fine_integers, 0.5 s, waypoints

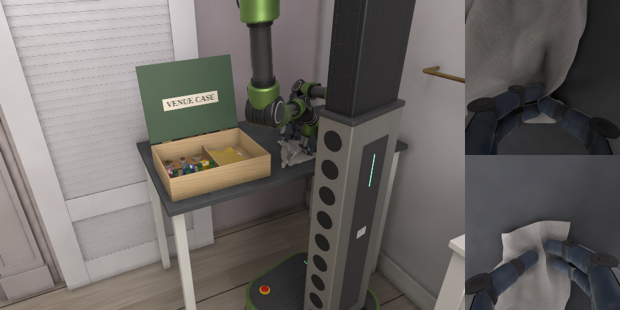R 367 -200 18, 0 4 -100, 4 -100 -4, 10, tips 0 -13 143, 12 11 145, -12 17 146. L 220 -186 15, 0 -1 -100, -17 -99 1, 0, tips 0 4 138, 12 -7 142, -12 -8 142. Base. Camera -668 861 715, 72 -51 -46, -60 -80 -4
36722,-19950,1789,-31054,-598,6,1005,0,-1296,14342,1151,1110,14491,-1152,1728,14580,21971,-18629,1543,31251,-2613,19,0,0,383,13810,1151,-725,14208,-1152,-791,14211,0,0,0

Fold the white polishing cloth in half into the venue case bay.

36625,-19537,1723,-31105,-499,-53,0,0,-338,14067,1152,179,14291,-1151,555,14233,22019,-18404,1503,31293,-2753,-23,0,0,522,14167,1151,-540,14358,-1152,-591,14356,0,5,-7
